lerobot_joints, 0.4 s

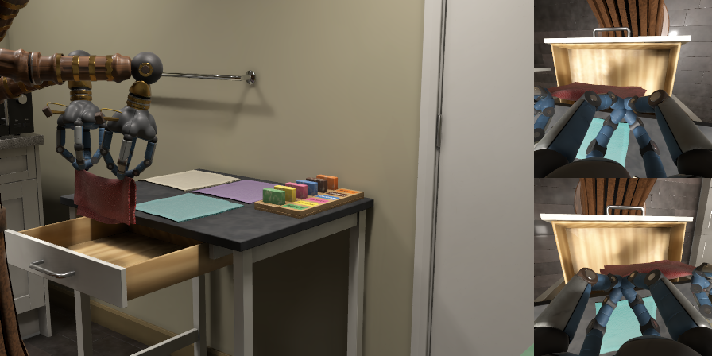R joints -98 56 125 130 -40 -105 -87, 343 -81 967, -16 22 -96, 72 69 4, 2, tips 0 -13 173, 8 -2 170, 0 9 171, -12 3 173. L joints 82 35 -125 130 43 -101 16, 344 88 967, -16 -20 -97, -72 69 -3, 0, tips 0 13 173, 10 3 171, 0 -6 169, -12 -2 174. Torso joints 564. Base. Camera -778 -1557 1327, 74 64 -20, 66 -75 0
{"right_j1.pos": -97.6, "right_j2.pos": 56.1, "right_j3.pos": 124.8, "right_j4.pos": 129.9, "right_j5.pos": -39.9, "right_j6.pos": -105.0, "right_j7.pos": -87.0, "right_grip.pos": 1, "right_thumb_x.pos": 0.0, "right_thumb_y.pos": -13.1, "right_thumb_z.pos": 173.3, "right_index_x.pos": 7.9, "right_index_y.pos": -1.9, "right_index_z.pos": 170.4, "right_middle_x.pos": -0.4, "right_middle_y.pos": 8.6, "right_middle_z.pos": 170.8, "right_ring_x.pos": -12.4, "right_ring_y.pos": 2.9, "right_ring_z.pos": 173.1, "left_j1.pos": 82.4, "left_j2.pos": 35.1, "left_j3.pos": -124.8, "left_j4.pos": 130.0, "left_j5.pos": 43.4, "left_j6.pos": -100.7, "left_j7.pos": 16.3, "left_grip.pos": 0, "left_thumb_x.pos": 0.0, "left_thumb_y.pos": 12.6, "left_thumb_z.pos": 173.0, "left_index_x.pos": 9.8, "left_index_y.pos": 2.7, "left_index_z.pos": 171.2, "left_middle_x.pos": 0.0, "left_middle_y.pos": -5.7, "left_middle_z.pos": 169.2, "left_ring_x.pos": -12.3, "left_ring_y.pos": -2.5, "left_ring_z.pos": 173.6, "t1.pos": 564.0, "forward.pos": 0.0, "left.pos": 0.0, "turn_left.pos": 0.0}

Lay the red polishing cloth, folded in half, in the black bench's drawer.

{"right_j1.pos": -97.4, "right_j2.pos": 63.9, "right_j3.pos": 132.9, "right_j4.pos": 133.2, "right_j5.pos": -41.8, "right_j6.pos": -98.0, "right_j7.pos": -93.7, "right_grip.pos": 0, "right_thumb_x.pos": 0.0, "right_thumb_y.pos": 5.9, "right_thumb_z.pos": 160.0, "right_index_x.pos": -16.0, "right_index_y.pos": 0.2, "right_index_z.pos": 151.9, "right_middle_x.pos": 0.4, "right_middle_y.pos": -16.2, "right_middle_z.pos": 151.4, "right_ring_x.pos": 18.1, "right_ring_y.pos": 0.0, "right_ring_z.pos": 149.8, "left_j1.pos": 84.0, "left_j2.pos": 39.9, "left_j3.pos": -133.0, "left_j4.pos": 133.2, "left_j5.pos": 43.6, "left_j6.pos": -95.7, "left_j7.pos": 21.3, "left_grip.pos": 0, "left_thumb_x.pos": 0.0, "left_thumb_y.pos": -5.2, "left_thumb_z.pos": 160.6, "left_index_x.pos": -16.3, "left_index_y.pos": -0.3, "left_index_z.pos": 150.8, "left_middle_x.pos": -0.2, "left_middle_y.pos": 15.3, "left_middle_z.pos": 152.5, "left_ring_x.pos": 19.4, "left_ring_y.pos": 0.2, "left_ring_z.pos": 149.2, "t1.pos": 564.0, "forward.pos": 0.1, "left.pos": -0.1, "turn_left.pos": 0.0}
